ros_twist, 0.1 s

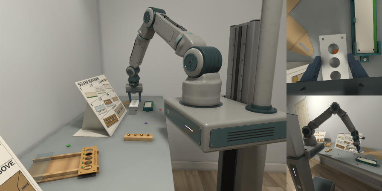R 229 -576 79, -8 -29 -95, -97 25 0, 55. Base. Camera 425 633 362, -20 -96 -20, -98 21 -3

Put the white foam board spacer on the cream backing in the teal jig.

twist: {linear: {x: -0.090, y: -0.219, z: -0.006}, angular: {x: 0.00, y: 0.00, z: 0.00}}
gripper: {position: 0.052}
cmd_vel: {linear: {x: 0.000, y: 0.000}, angular: {z: 0.00}}
